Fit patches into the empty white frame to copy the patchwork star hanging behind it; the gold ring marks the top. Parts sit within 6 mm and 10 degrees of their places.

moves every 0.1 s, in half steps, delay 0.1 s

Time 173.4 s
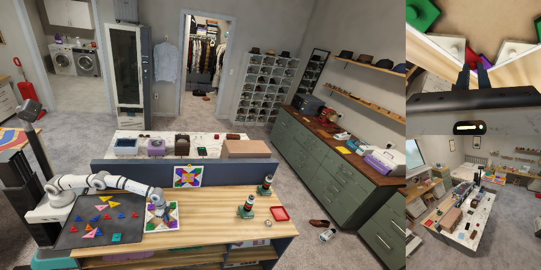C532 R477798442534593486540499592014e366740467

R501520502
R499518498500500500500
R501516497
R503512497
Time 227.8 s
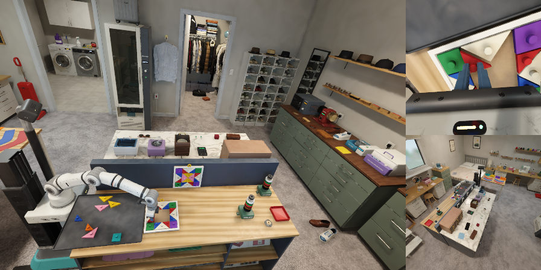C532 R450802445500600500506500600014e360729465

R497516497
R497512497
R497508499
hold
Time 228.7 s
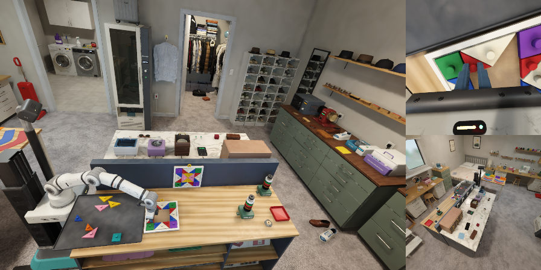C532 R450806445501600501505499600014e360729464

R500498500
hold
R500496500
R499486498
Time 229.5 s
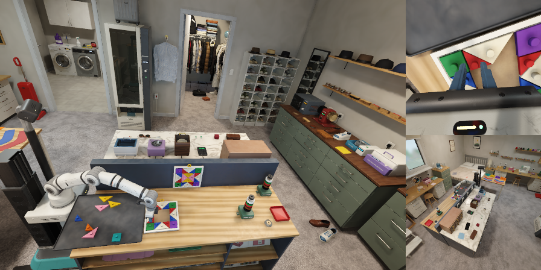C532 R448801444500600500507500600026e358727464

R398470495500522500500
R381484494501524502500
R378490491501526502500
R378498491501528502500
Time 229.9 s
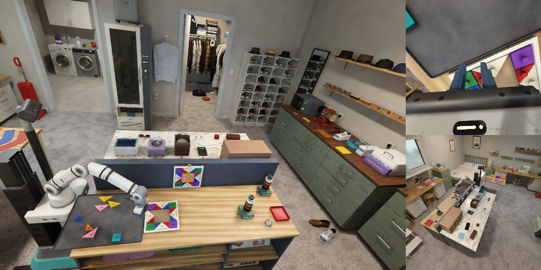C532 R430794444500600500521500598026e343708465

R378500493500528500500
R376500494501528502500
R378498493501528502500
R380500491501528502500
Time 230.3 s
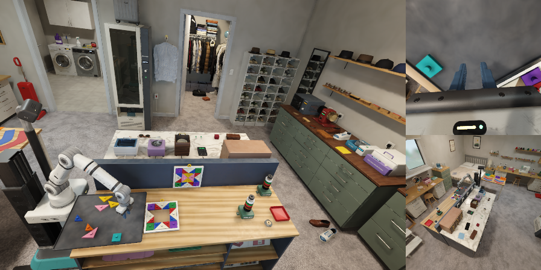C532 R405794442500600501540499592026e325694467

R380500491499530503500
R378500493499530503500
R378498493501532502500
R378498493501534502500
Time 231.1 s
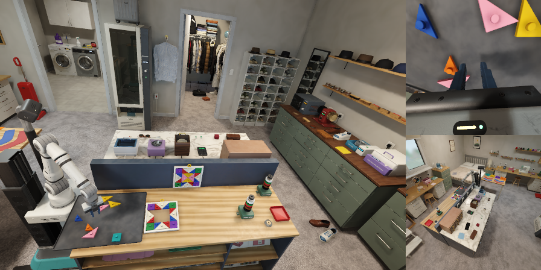C532 R356794440500600501576499565026e289680474

R385512493499544503500
R402522493501542502500
R424530496501538502500
R456532495499528503500
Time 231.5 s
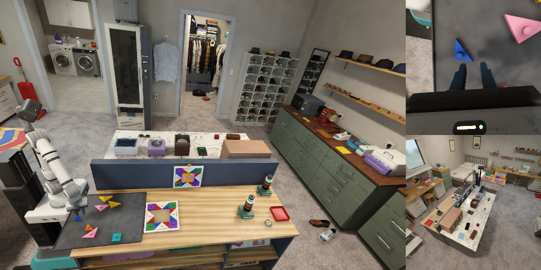C532 R333796439500600502592499540026e275679481

R478530497498518501500
R493518498500508500500
R498508501500504500500
R500500500
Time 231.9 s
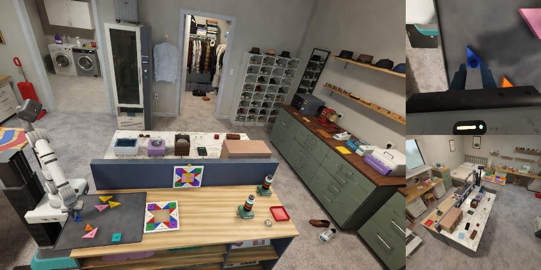C532 R327802438500600502597500526026e275679481

hold
hold
R502508499500498500500
R504518501
R503522501
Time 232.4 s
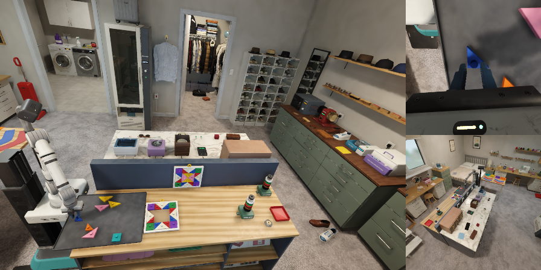C532 R327802438500600501597500525026e276679481

R502518499
R500510500
hold
hold
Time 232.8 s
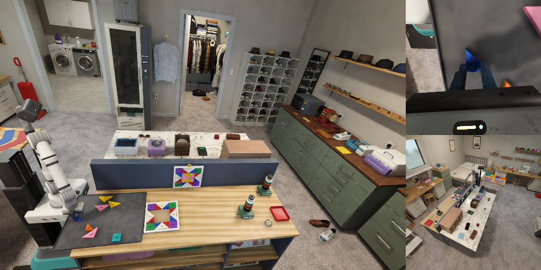C532 R327806438500600502597500526026e279679478

hold
hold
R500498500499500498474
hold
hold
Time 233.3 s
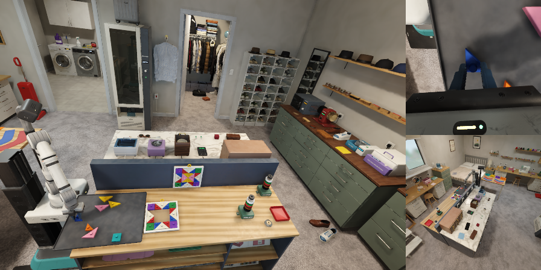C532 R327806439500600501597499526026e279679479

hold
hold
hold
hold
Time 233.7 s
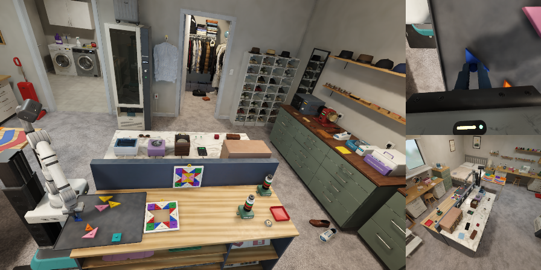C532 R327806439501600501597499526014e278679479

hold
R499492498501500502500
R497480499
R502466499501492502500
R511452502500478500500
R534450507500456500500
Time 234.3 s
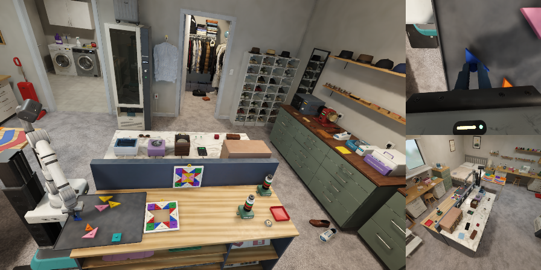C532 R327802438500600501596500527014e276679481

R564458513500434500500
R587472517500422500500
R597486520500420500500
R597494522499422498500
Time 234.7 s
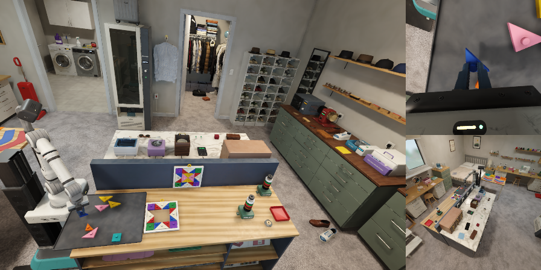C532 R338794440499600501577500563014e277679481

R599498521501424497500
R599500521502426499500
R599500521502426499500
R599500521499428498500
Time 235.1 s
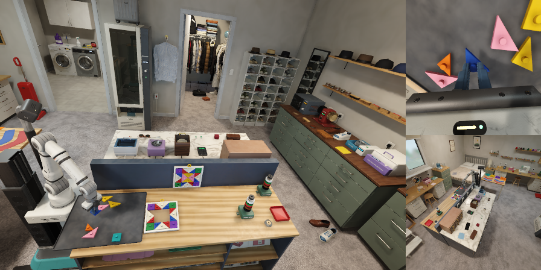C532 R358793445499600500534500594014e290680475

R597500522499430498500
R597500522499432498500
R599500521499432498500
R599500519500432500500
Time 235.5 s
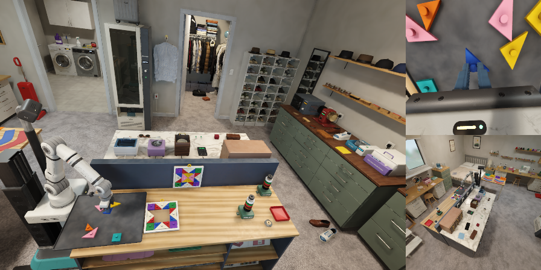C532 R379793449499600499484501599014e304684473

R599500519500434500500
R599500521502436499500
R597500522501436497500
R597500522499436498500
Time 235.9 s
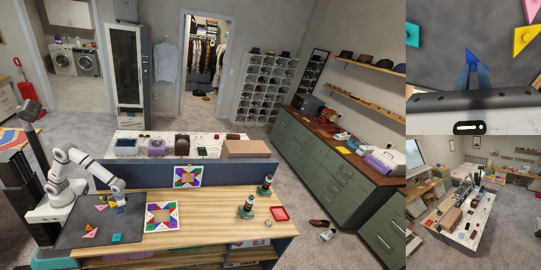C532 R399793453499600499441500581014e319690472

R599500521499436498500
R599500521500438500500
R599500521500438500500
R599502521499438498500
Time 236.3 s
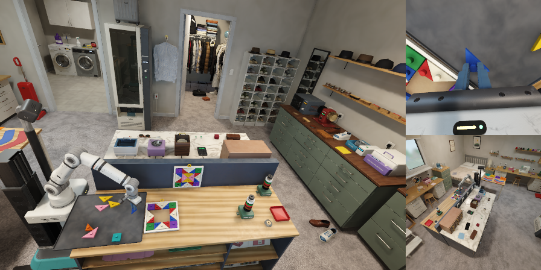C532 R419793457500600499412500548014e334699472

R597506522499438498500
R590510518499440498500
R576516515500440500500
R553520512500446500500
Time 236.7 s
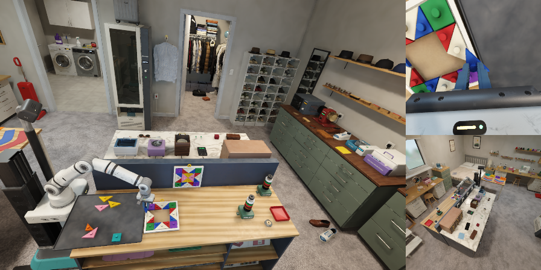C532 R438794461500600498400500506014e348712473

R532522507499456498500
R514518503499472498500
hold
hold
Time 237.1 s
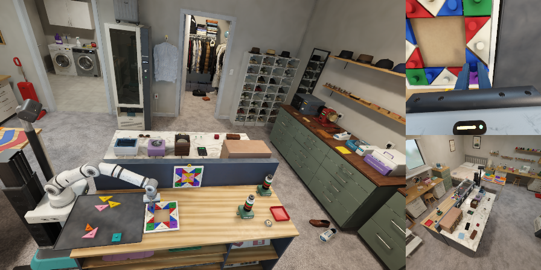C532 R446798463501600498403501475014e355720474

R500498500500500500500
hold
hold
R501508502
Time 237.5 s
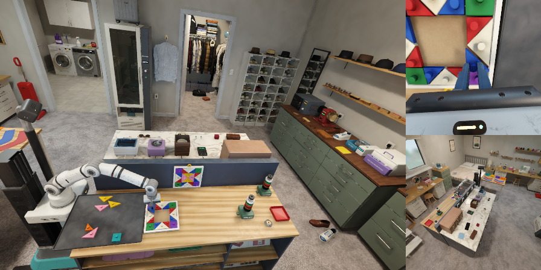C532 R446799463501600498404501474014e355720474

R501518504
R501526504
R501524502
R498518501
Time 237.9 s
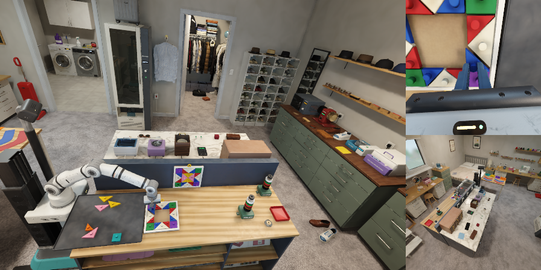C532 R447802463501600498404500474014e356721474

R496516501
R494512502
R496508499
hold
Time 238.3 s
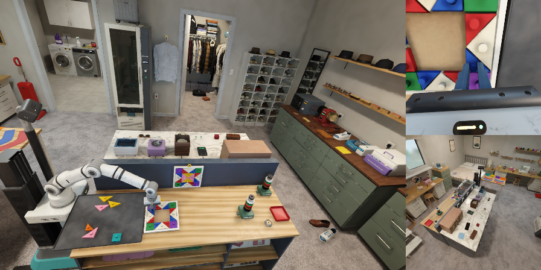C532 R446805463501600498403500474014e356721474

hold
R500502500500500500512
hold
hold
hold
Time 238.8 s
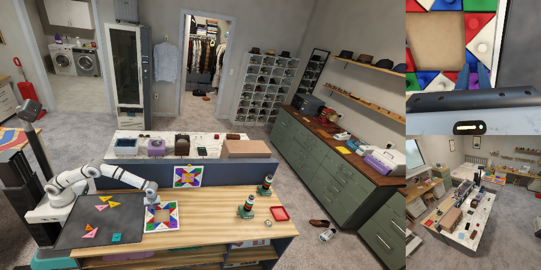C532 R446806463501600498403501474018e356721474

hold
hold
R499492498
R497476497
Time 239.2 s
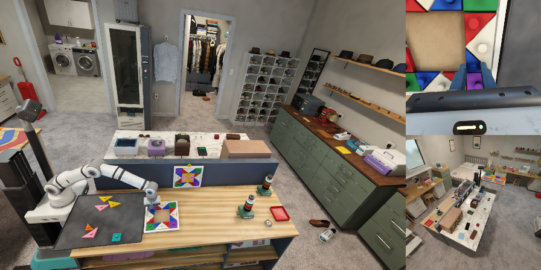C532 R446806463501600498403501474026e356721474

R486458497500498500500
R467448502501496502500
R438452506503492503500
R408466510506490504500
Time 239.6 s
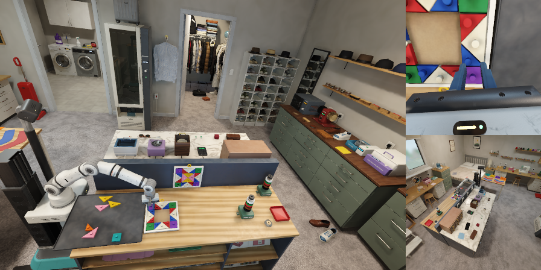C532 R442798463501600498404500472026e353717474

R387480511508488504500
R379490512508488505500
R379496512506488506500
R379498512506488506500
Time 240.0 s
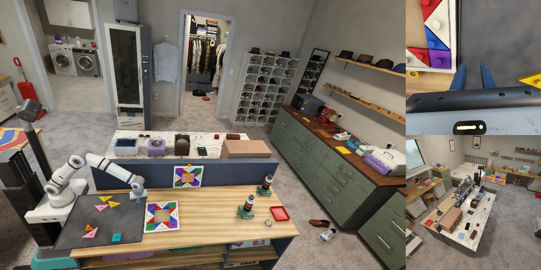C532 R420794466498600503407499464026e337701475

R377498513508486505500
R377498513508486505500
R379502512508488504500
R381506512508488504500
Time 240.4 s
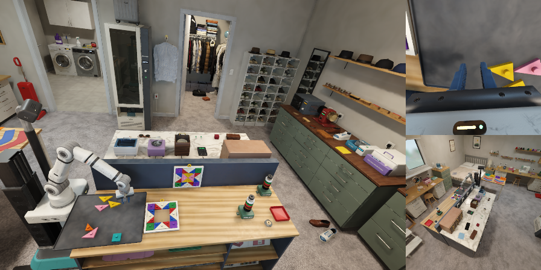C532 R395794469495600508410499456026e320690476

R391514510508488504500
R412526511508488505500
R439532507506488506500
R465532504506490504500
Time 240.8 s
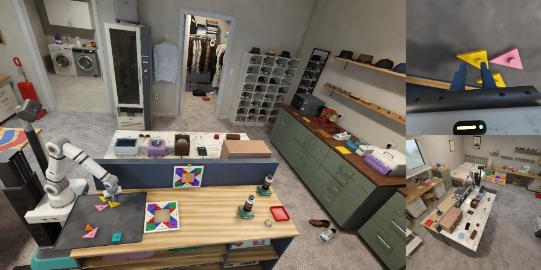C532 R375798472492599513414500448026e306684477

R485524501
R496512499503498501500
R500504500
R500500500
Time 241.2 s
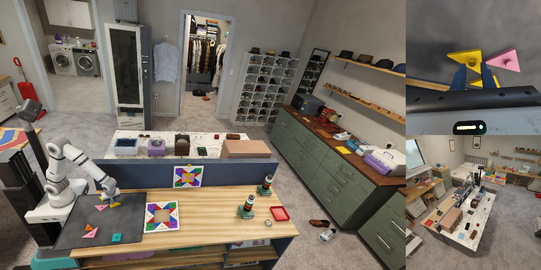C532 R372802472490598515416500445026e307684476

hold
R500500500
R501508502
R501516504500498500500
R501520504
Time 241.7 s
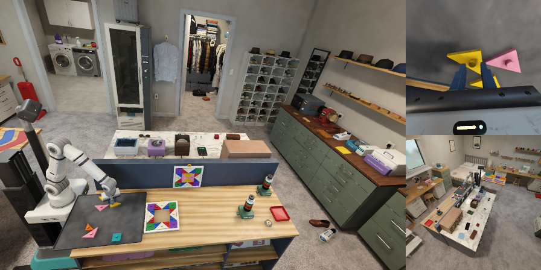C532 R372803472490598515416500445026e308684476

R501516502
R500510500
hold
hold
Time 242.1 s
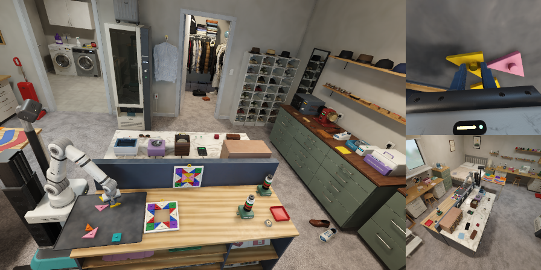C532 R372806472490598515417500444026e310685476

hold
R500498500500500500474
hold
hold
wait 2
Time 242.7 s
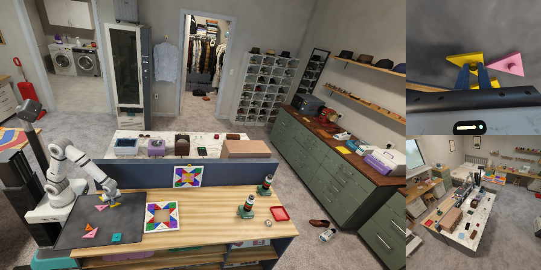C532 R372806472490598515417500444014e310685476

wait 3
R499492498
R497480497
R503464497498510501500
R516450496494528502500
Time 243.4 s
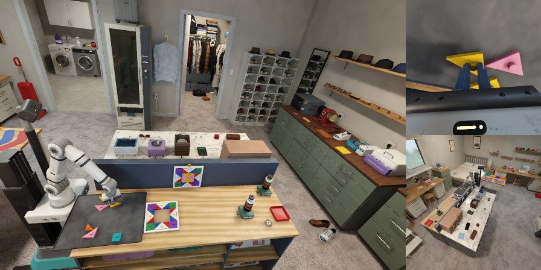C532 R372804472490598515417500444014e309685476

R540448492491548503500
R569458484488564502500
R594474478488574502500
R604488477487578500500
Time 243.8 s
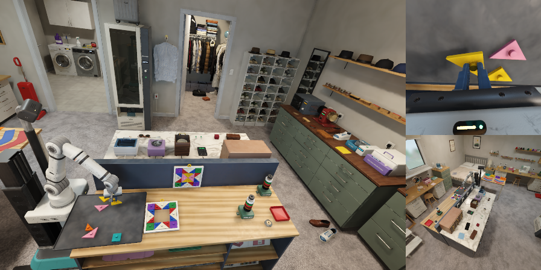C532 R379794470492599512404496471014e307684477

R604496477489580500500
R604498477489580498500
R604498477490580497500
R604500477492580496500
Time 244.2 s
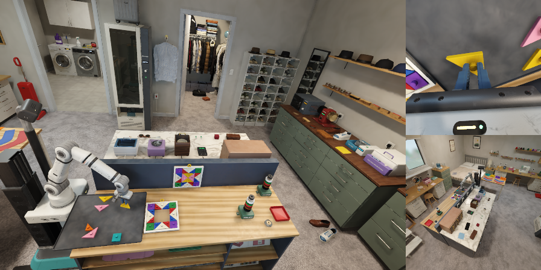C532 R400793465497600508404495526014e321690475

R604500475492580496500
R604500475494580494500
R604500477494580494500
R604500477495580493500
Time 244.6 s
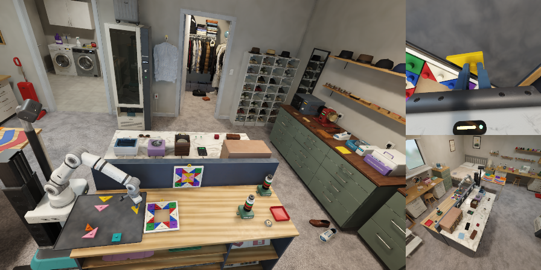C532 R421793460502600502432499574014e335699473

R604502477495578493500
R604502477497578491500
R604502477498580488500
R606504476500580487500
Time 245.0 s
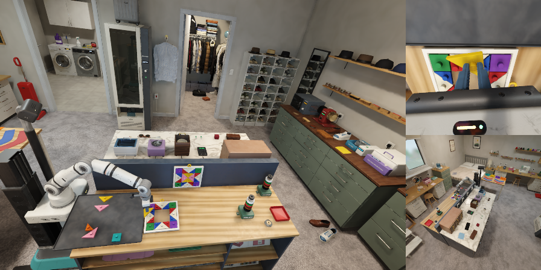C532 R442793455506600497481504598014e349713471

R596510478500578487500
R580514481500578487500
R559518487502572487500
R535520491502560487500
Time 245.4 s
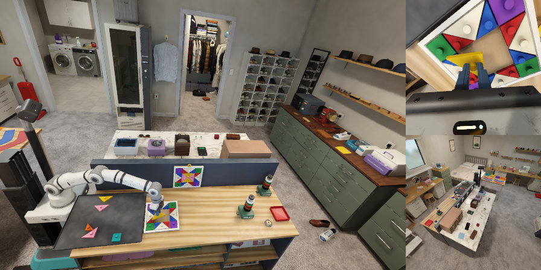C532 R461795450511599492536504593014e363733469

R517518494501540491500
R506508498
hold
R500498500500500500500
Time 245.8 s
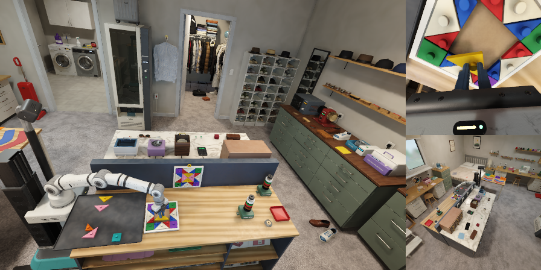C532 R466799449514598489562500578014e366739469

hold
R500500500
R501508502499500498500
R501516504
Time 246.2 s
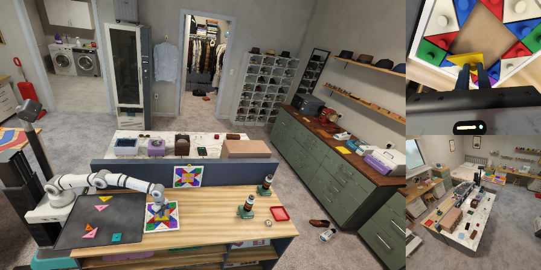C532 R466799449514598489562500578014e366739469

R501520504499500498500
R500522500
R499518498
R499514496
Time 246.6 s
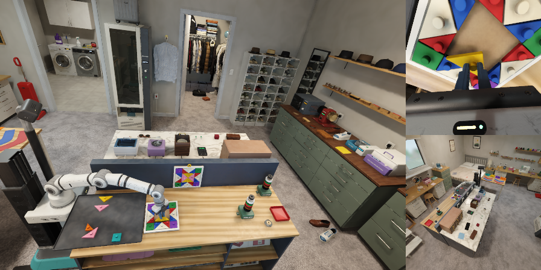C532 R466803449515598489562500578014e366739470

R501512497
R501510497
hold
hold
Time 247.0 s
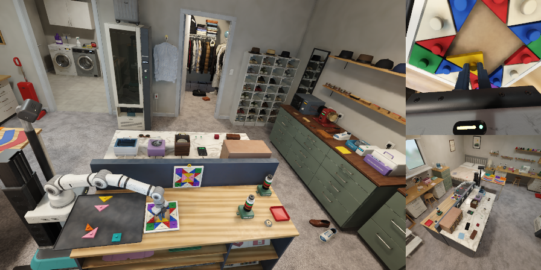C532 R467805449515598489562499578014e366739469

R500500500500500500513
hold
hold
hold
hold
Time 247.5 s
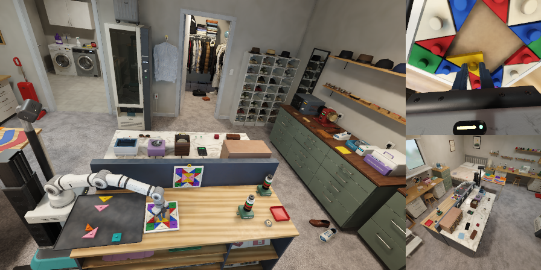C532 R467805449515598489562499578025e366739469

hold
R497496499
R497484497
R494470494
R478458491501502502500
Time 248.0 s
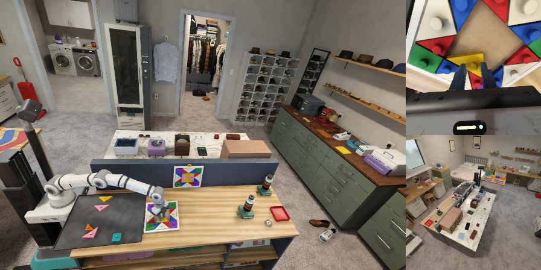C532 R466804449515598489562499578027e366739469

R456452484501504504500
R426458474501504504500
R402470465503506503500
R386486463504508505500
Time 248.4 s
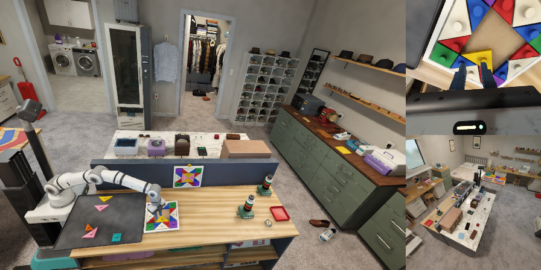C532 R458796446513599489564500577027e359727468

R384494462504508505500
R384500462502508506500
R384498462502510506500
R386498461504512505500
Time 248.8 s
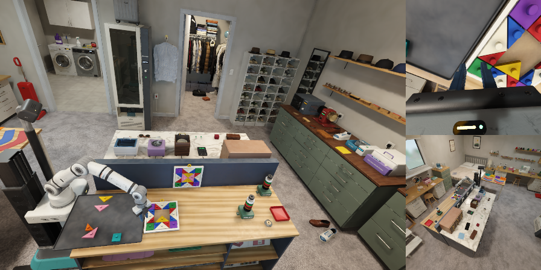C532 R435794438510599491568500573027e343707465

R388500462504512505500
R386500461504512505500
R386500463504512505500
R386498461504514505500
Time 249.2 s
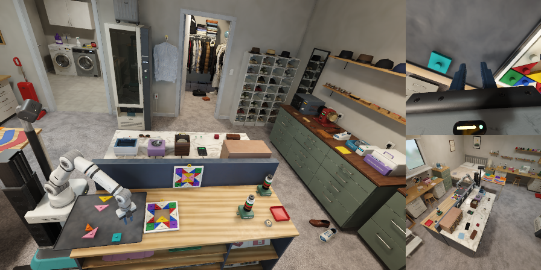C532 R412794431507599493574500567027e328696464

R386500461504516505500
R386498461504518505500
R386500463504518505500
R388504462503518503500
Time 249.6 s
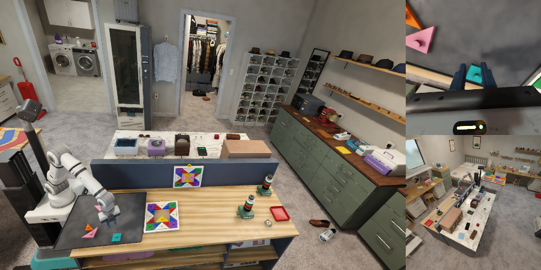C532 R389794423504600495581500559027e314689462

R391512463503520503500
R407522468503518503500
R430530477504514505500
R458534485
